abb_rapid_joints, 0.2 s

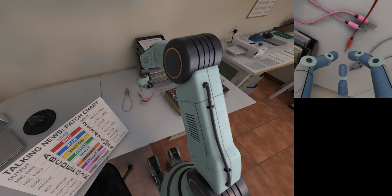R joints -3 28 89 0 40 -89, 577 38 837, 21 2 -98, -4 100 1, 23, tips 0 -19 147, 17 10 147, -17 9 147. Torso joints 150. Base. Camera 54 185 1393, 58 -21 -79, -34 -94 0
MoveAbsJ [-3.4,27.6,88.5,-0.2,40.4,-88.9], vmax, fine, tool0;
g_MoveTo 23.1;
Set_thumb [0.0,-19.4,146.9];
Set_index [17.0,10.2,146.7];
Set_middle [-17.0,9.5,146.8];
Set_torso [150.0];
Set_base [0.0,0.0,0.0];

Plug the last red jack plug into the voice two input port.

MoveAbsJ [-5.5,30.9,87.2,-0.6,37.3,-94.2], vmax, fine, tool0;
Set_thumb [0.0,-20.2,146.7];
Set_index [16.9,10.3,147.0];
Set_middle [-17.6,9.9,147.1];
